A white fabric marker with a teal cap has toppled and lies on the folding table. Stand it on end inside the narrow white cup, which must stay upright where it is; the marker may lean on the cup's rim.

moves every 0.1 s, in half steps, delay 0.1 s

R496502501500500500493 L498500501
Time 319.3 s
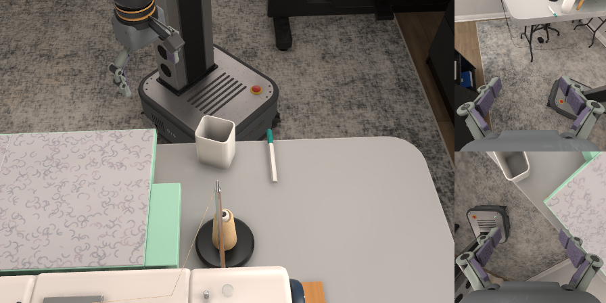C554 R460659405500600500431500427106e402568451 L619658531468560426406487531106e568614617

R496502501500484500500
R496502501500458500486
R496500501500428500500 L496500499
R496500501500406500485
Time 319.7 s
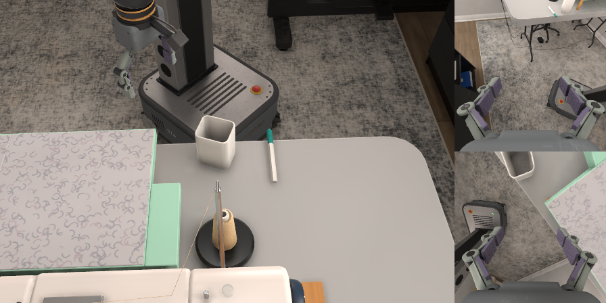C554 R460660405500600500443500418094e402569451 L619658532468560426406487531106e568614617

R498500501500394500500
R498502501500390500490
R498502501501388498500
R495502503500388500490
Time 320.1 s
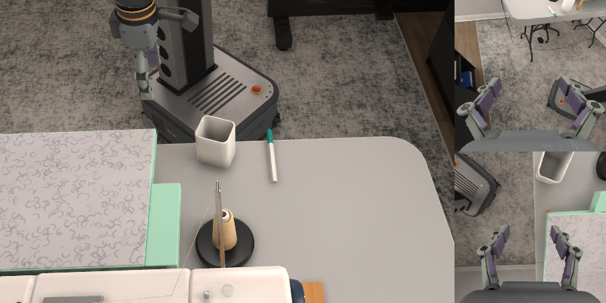C554 R460659405500600500504500400077e402569451 L619658531468560426406487531106e568614617

R503506503498408501500
R519512505491438502490
R543520510484460500500
R561526512475466501491
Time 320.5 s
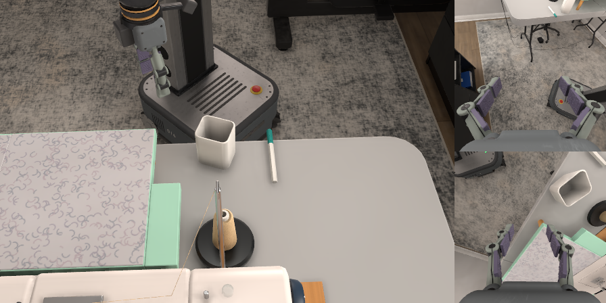C554 R462660405500600497553498416062e401576454 L619658531468560426406487531106e568614617

R577530515472466503500
R583532516470466504491
R584532519469466506500
R582532518469464508491
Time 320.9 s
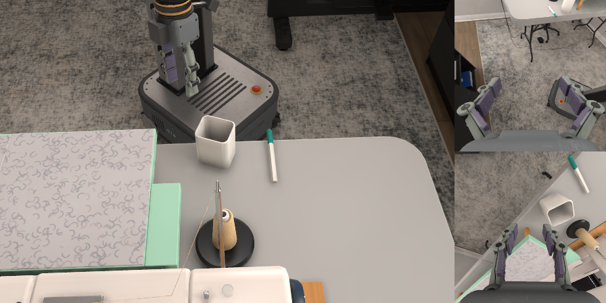C554 R476665408500598481570486430048e406602463 L619658531468560426406487531106e568614617

R582534518469464508500
R580536518470466511491
R578538517470466512500
R578540517469468514500
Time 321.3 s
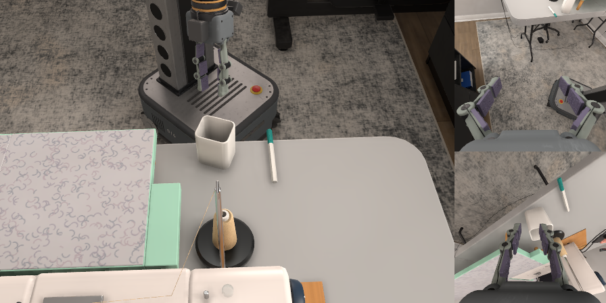C554 R491671411501593463585480451034e423624479 L619658531468560426406487531106e568614617

R575544514469468516500
R576548510469468516500
R571552505470468519500
R568556500470468519500
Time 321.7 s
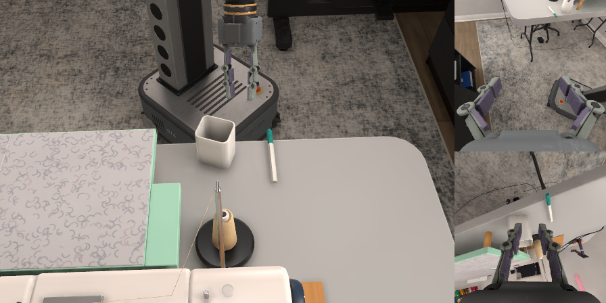C554 R507679413501583445595483475034e446635499 L619658531468560426406487531106e568614617

R560560493470470521500
R551560487469470523500
R538552483471474521500
R525542486474476520500
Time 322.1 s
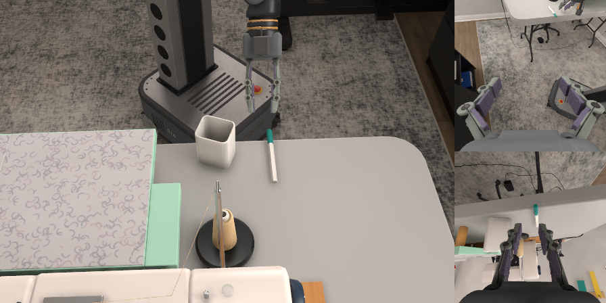C554 R516688411500573432599492492034e455636505 L619658531468560426406487531106e568614617

R513528489482484514500
R504516495490490508500
hold
hold
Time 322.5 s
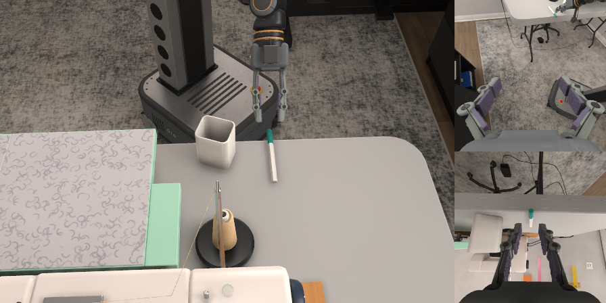C554 R519692409501566425600501502034e459635505 L619658531468560426406487531106e568614617

R496504501
hold
hold
R498502499
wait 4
R496504499
hold
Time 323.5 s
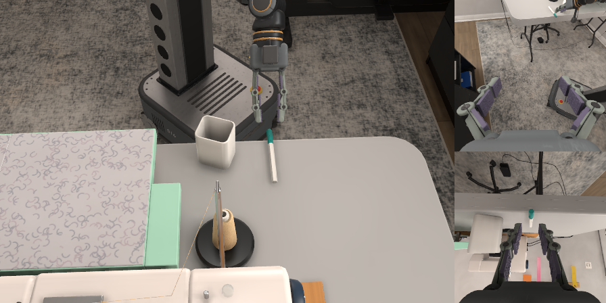C554 R518692409501566425600500502034e459636505 L619658531468560426406487531106e568614617

hold
hold
R499520489501500498500
R500540477501500498492
R499548475
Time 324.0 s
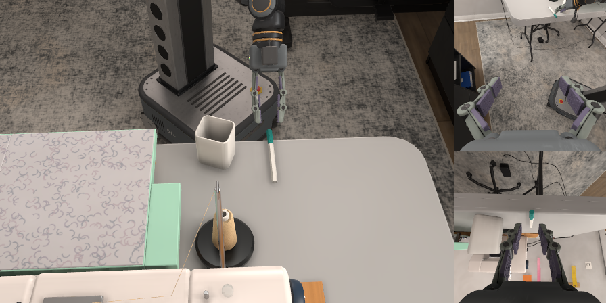C554 R518694408502566425600500502034e459635503 L619658531468560426406487531106e568614617

R499542481
R498526491
hold
hold
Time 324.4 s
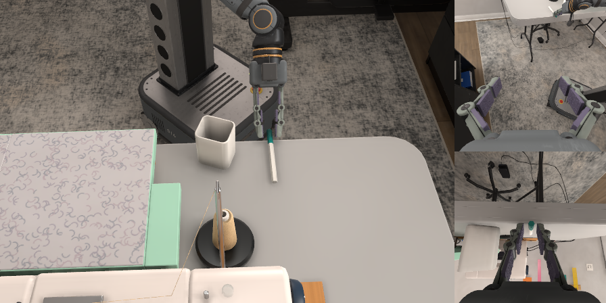C554 R519701405502566425600500502026e461635499 L619658531468560426406487531106e568614617

R498502501500500500474
R498502499
hold
hold
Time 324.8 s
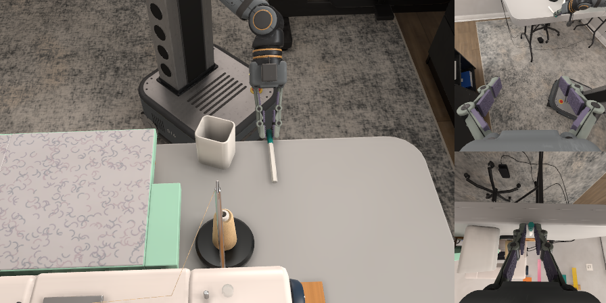C554 R518701405502566425600500502012e461635499 L619658531468560426406487531106e568614617

hold
hold
hold
hold
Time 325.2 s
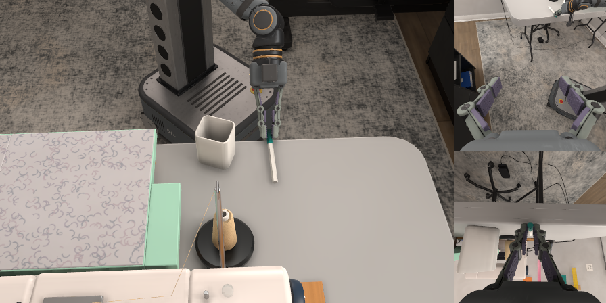C554 R519701405502566425600500502010e461635499 L619658531468560426406487531106e568614617

R498478501500508494500
R495452503500516485500
R491416502500526477500
R485396500499532475500
R480382499499536473500
